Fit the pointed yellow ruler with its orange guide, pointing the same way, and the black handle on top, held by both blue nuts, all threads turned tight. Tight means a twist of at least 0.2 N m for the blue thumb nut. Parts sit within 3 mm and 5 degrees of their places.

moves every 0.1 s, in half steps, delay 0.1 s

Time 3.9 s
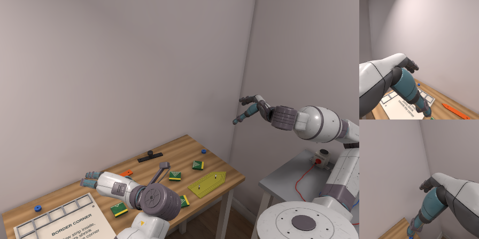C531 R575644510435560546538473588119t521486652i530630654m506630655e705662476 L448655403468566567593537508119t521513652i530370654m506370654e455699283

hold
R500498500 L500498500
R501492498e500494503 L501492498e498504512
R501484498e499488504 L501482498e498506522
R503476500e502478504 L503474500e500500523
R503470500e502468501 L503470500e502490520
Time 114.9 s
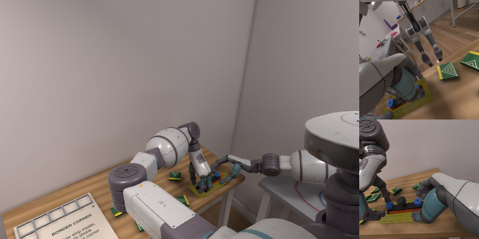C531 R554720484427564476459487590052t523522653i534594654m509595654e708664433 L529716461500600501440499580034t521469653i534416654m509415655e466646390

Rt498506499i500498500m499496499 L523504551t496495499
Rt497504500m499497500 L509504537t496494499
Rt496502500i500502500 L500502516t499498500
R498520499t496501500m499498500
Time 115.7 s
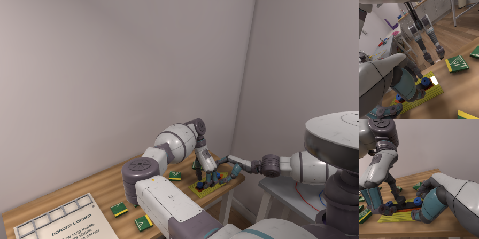C531 R554721484426564477459485590049t526525653i534593654m511595654e708665432 L535716469500600500440500580034t521469653i534415655m509415655e474645397

Rt495498500 L498506506
hold
hold
Rt495500500
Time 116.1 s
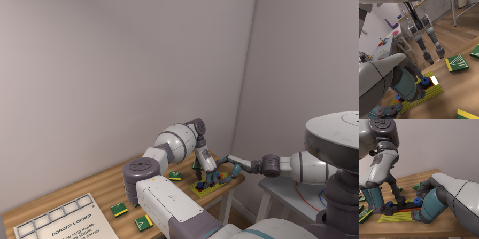C531 R554721484426564477459485590050t526524653i534594654m510595654e708665432 L535717469500600500440500580034t521470653i534415655m509415655e474646397

Rt496501500i500499500m499498500
L491502505
L468502511
L451502504
Rt495500500 L448504482e464494474
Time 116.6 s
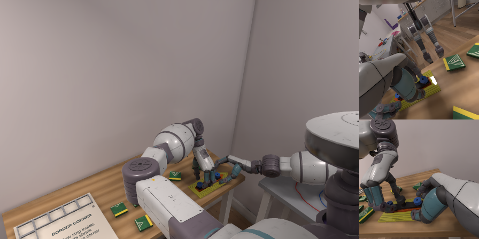C531 R554721484426564477459485590049t527525653i534593654m511595653e708665432 L532717470500600500440500580036t521470653i534411655m509415655e474645397

Rt494499500m498498501 L461504462i500506499
R498522499i500501500m498499501 L489504456i499506499
L519506467i500501500
Rt494499500 L546504493
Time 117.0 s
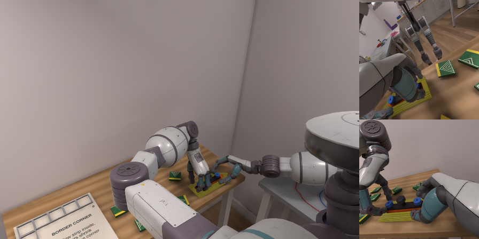C531 R554721484426564478460484590049t527524653i534593654m511595653e708666432 L527717463500600501440499580034t521469653i534416654m509415655e466645391

L549502521e533500529
L534502545e544494538
Rt495500500i500499500 L509502550t495493499
Rm498498501 L474502538t497495500
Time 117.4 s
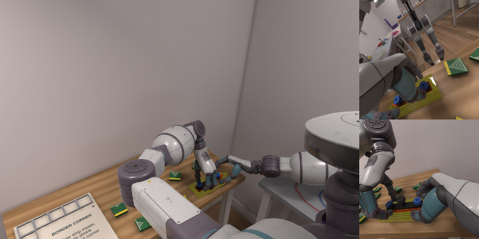C531 R554721484426563478460484590050t527524653i534594654m511595653e708666432 L534717467500600500440500580036t522471653i534415655m509415655e471645394

L452502513t500498500
L448502482t501500500
Rt494499500i500501500 L460504463
Rm498499500 L491504457i499505499e459498468
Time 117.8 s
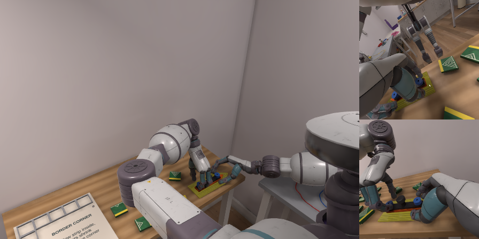C531 R554721484426563478460484590049t527524653i534593654m511595654e708667431 L527717467500600500440500580036t521469653i534413655m509412655e471645394

L520504465i500501500e480498484
Rt494498500 L546502493e511500509
Rt494499500 L549504521i500499500e534504527
Rt495500500i500499500m498498501 L535504546e548502536
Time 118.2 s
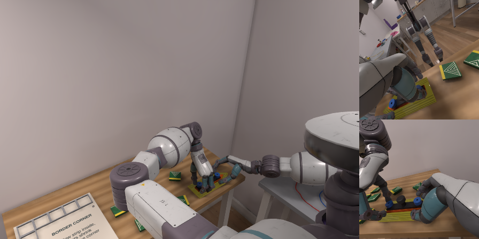C531 R554721484426564478460484590050t527524653i534594654m511595653e708666432 L531717462499600501440499580039t525474654i534415655m509415655e466645391

Rt495502500m498497501 L509504550t495493499e542498531
Ri500498500 L473502537
Rt495501500i500499500 L452502513t499499500
Rt494500500m498498500 L448502482t501500500
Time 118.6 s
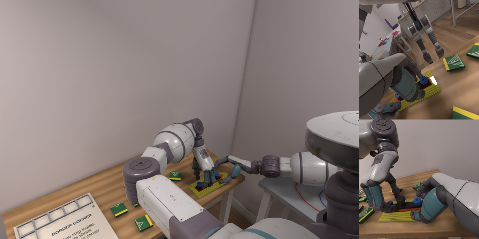C531 R554721484426563478460484590049t527525653i534592654m511595654e708667432 L531717470500600500440500580035t521469653i534412655m509415655e474645397

Ri500501500 L461504462i500505499
Rt494499500 L492504455i500505499e459500468
Rm498499501 L522504466i500501500e481500485
Rt494498500i500501500 L545502495e511500509
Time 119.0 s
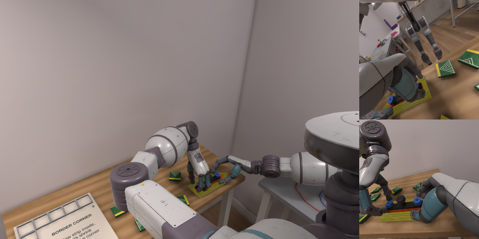C531 R554721484426563478460484590049t527524653i534593654m511595653e708667432 L527717462500600501440499580034t522469653i534415654m509415655e466645391

L548504523
L535504546t497498500
L510504549t495493499
L474502536
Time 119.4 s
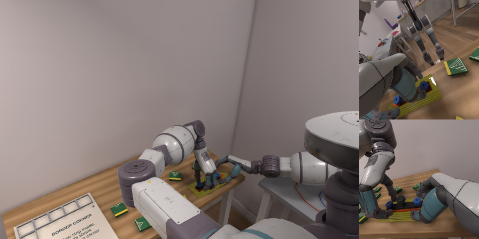C531 R554721484426563478460484590049t527524653i534594654m511595654e708666432 L534717467500600500440500580036t522471654i534415654m509415655e471646394

L452502513t499499500
L448504482e463492476
L460504463t501501500
L491504457i500504500
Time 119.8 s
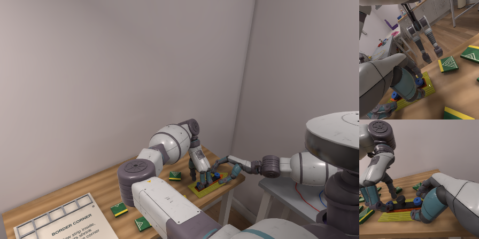C531 R554721484426563478460484590049t527524653i534594654m511595654e708667431 L527717467500600500440500580036t521469653i534413655m509412655e471645394

L522504466i500501500
L546502493
L543502519
L521504535t497497500e533496526
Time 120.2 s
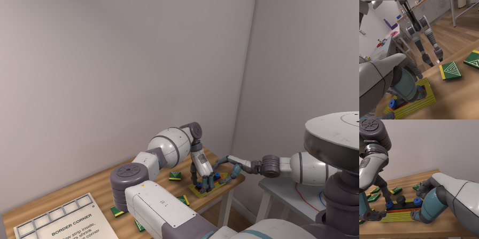C531 R554721484426564478460484590049t527524653i534594654m511595654e708667431 L531717462499600501440499580039t525474654i534415655m509415655e466646391

L498504532t495493499
L489502520t496494499
L494502508t499498500
Lt501500500
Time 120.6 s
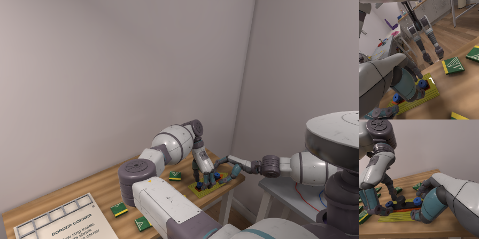C531 R554721484426563478460484590049t527524653i534594654m511595654e708667431 L532717467500600500440500580033t520468653i534415655m509415655e471645395

hold
L495504509t501501500
L483504525500502500500
L470502525
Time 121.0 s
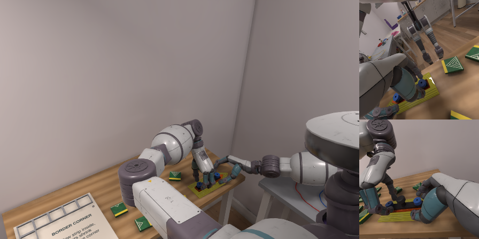C531 R554721484426563478460484590049t527524653i534594654m511595654e708667432 L531717468500600500440500580033t521469653i534415655m509415655e472645395

L461502497500502500500
L465504470
L488504457500502500500i499507499e460496470
L516504464i500502500
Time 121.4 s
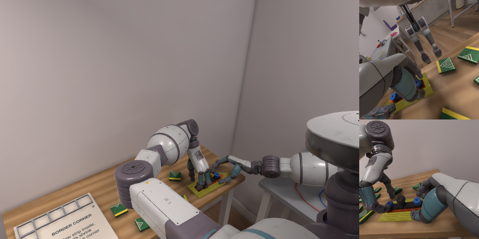C531 R554721484426563478460484590049t527524653i534594654m511595654e708667431 L526717466500600501441500581035t521469653i534415655m509412655e469645393

L543504491i500499500
L549504521i500499500
L535504546
L511504550t495495499
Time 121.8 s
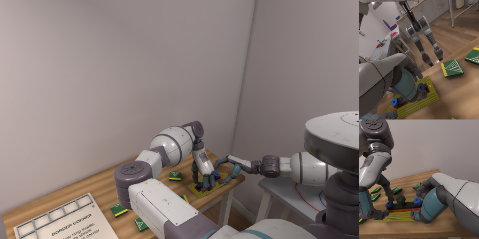C531 R554721484426564478460484590049t527524653i534594654m511595654e708667431 L533717465500600501441500581039t525474654i534415655m509415655e469646393

Rt494499500 L474502538e522490517
L450502514e491488498
L447502483
L460506460
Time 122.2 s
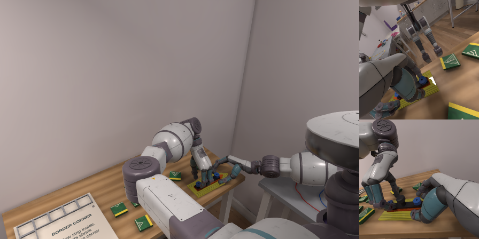C531 R554721484426563478460484590049t527525653i534594654m511595654e708667431 L529717470500600500441500581036t521469653i533410655m509415655e474644397

L491502454t501500500i500505499
L522502466i500501500
L548502495e513500510
L549502521
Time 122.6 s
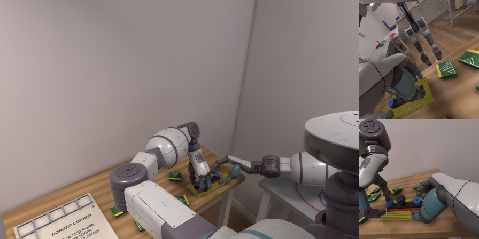C531 R554721484426564478460484590049t527525653i534594654m511595654e708667431 L528717462500600501441499581035t523471653i533415654m509415655e466646391

Rt494498501 L536504544t495496500
L519504546t490494499
L495504522t489493499
L475502496500496500500t497498500
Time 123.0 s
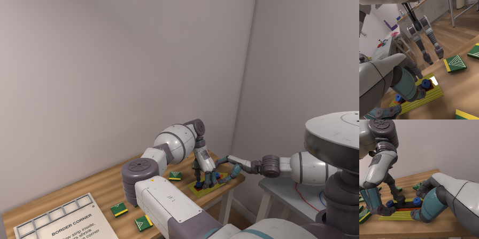C531 R554721484426563478460484590049t527525653i534594654m511595654e708666432 L534717469500600500441500581034t522469653i533415655m509415655e474646396

Rt494497500 L473502486497484498500t500501500
L481502492495466496500t502501500e467506474
L493504499495450496500e459510465
L498504503498438499500
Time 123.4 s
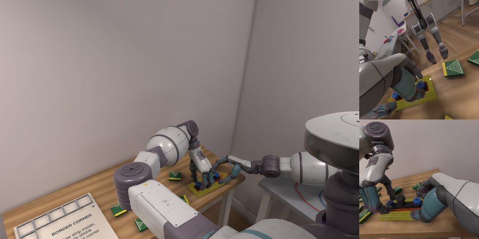C531 R554721484426563478460484590049t527525653i534594654m511595654e708666432 L529717466501600498429502570034t521469653i533415655m509415655e469647392

L499504502500432497500e444514445
L499500502501440498500
L499500502501466498500
hold
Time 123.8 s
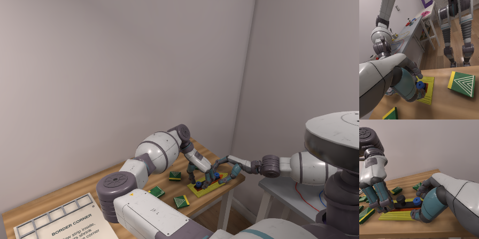C531 R554721484426563478460484590049t527525653i534594654m511595654e708666432 L529717466502600499406502535033t521469653i533415655m509415655e459648383

hold
hold
hold
L498504503t500497500i500503500m500503500
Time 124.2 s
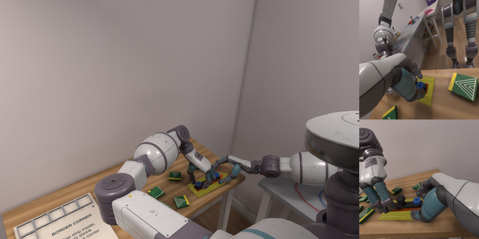C531 R554721484426563478460484590049t527525653i534594654m511595654e708666432 L530717466503600499406503533033t521469653i533415655m509415655e458649382

L498506503500502500500t500495500i500505500m500505500
L499506504t500495500i500505500m500505500
L500504503498504499500t500501500i500505500m500506500
Lt500501500i500505500m500505500
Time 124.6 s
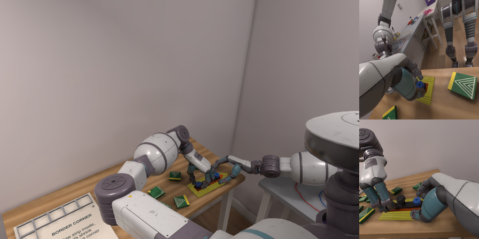C531 R554721484426563478460484590049t527525653i534594654m511595654e708666432 L529717467503600499406503534026t522466654i533420655m509420655e458649382

L500504503500504500500i500505500m500506500
Li500505500m500505500
L499502504500502500500i500506500m500505500
L499504504500502500500i500506500m500505500
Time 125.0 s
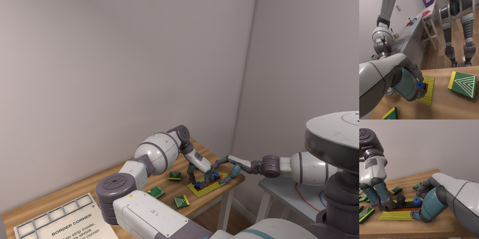C531 R554721484426563478460484590049t527525653i534594654m511595654e708666432 L530717466503600499407503537021t522468654i534426655m509427655e458649382

L499504504500508500500i500501500m500506500
L498504503500530500500t500492498i499503498m500502498
L498504503497554500500t501480495i498508496m499506496e544488545
L499504504497566500500t502471491i498514495m499510494
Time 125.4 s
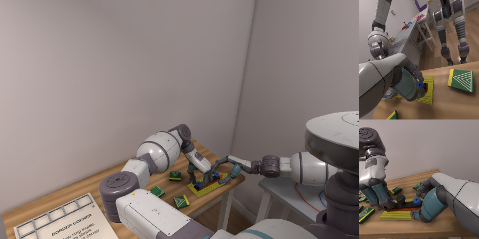C531 R554721484426563478460484590049t527525653i534594654m511595654e708667432 L530717466503600499413503549017t523467653i534428655m509430654e460649384

L501502506499570502500t500476493i498512496m499509496
L500502503499570502500t497475492i497515495m500509496e557482550
R498522499 L500502503499570502500t496472491i497517494m500510495
L500502503499570502500t495471490i497518493m500510495
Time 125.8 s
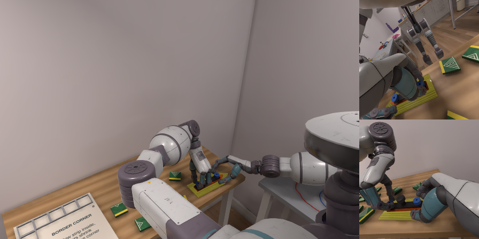C531 R554721484426563478460484590049t527525653i534594654m511595654e708667432 L530717467503600498446504584015t527464653i534427655m508431654e471646394

L500502503500568503500e544466538
L500502503500552503500e532454531
L499502504500536503500t493471490
L499502504499526502500
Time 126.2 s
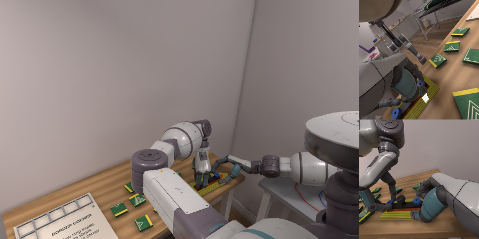C531 R554721484426563478460484590049t527525653i534594654m511595654e708667432 L530717467501600497484503599015t528464653i534426655m509432653e479640401

L500502503500526500500e514488511
L499502504500526500500t490471490m499508496
L498502503500526500500
L498502503500524500500
